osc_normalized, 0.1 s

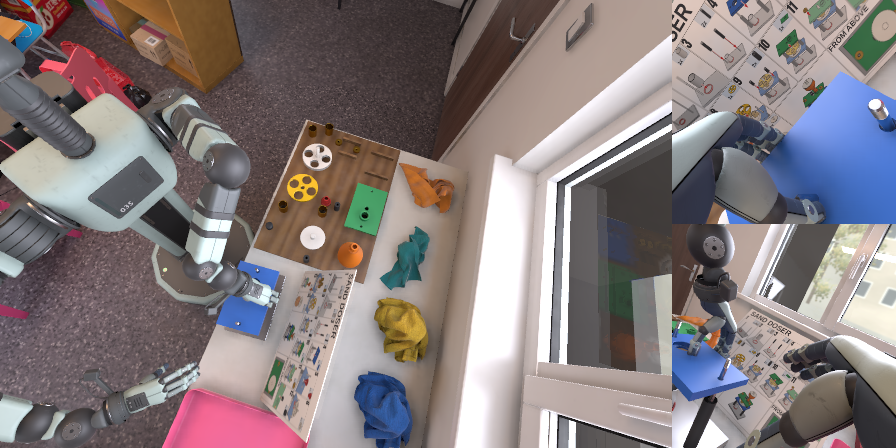R 477 -246 977, 2 67 -74, 66 55 52, 81, tips 13 -10 103, 18 89 104, 3 90 105, -11 90 102. L 502 -9 901, -15 -7 -99, -92 -35 17, 62, tips 12 -5 104, 17 -80 107, 3 -79 105, -11 -79 102. Base. Camera 677 -5 1829, -14 33 -93, 79 60 10

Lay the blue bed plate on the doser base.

[0.000, 0.000, 0.000, 0.000, 0.000, 0.000, -1.00, 0.000, 0.000, 0.000, 0.000, 0.000, 0.000, 0.000, 0.000, 0.000, 0.000, 0.000, 0.000, -0.002, -0.002, -0.054, 0.000, 0.000, 0.000, -0.17, 0.000, 0.000, 0.000, 0.000, 0.000, 0.000, 0.000, 0.000, 0.000, 0.000, 0.000, 0.000, 0.000, 0.000, 0.000]
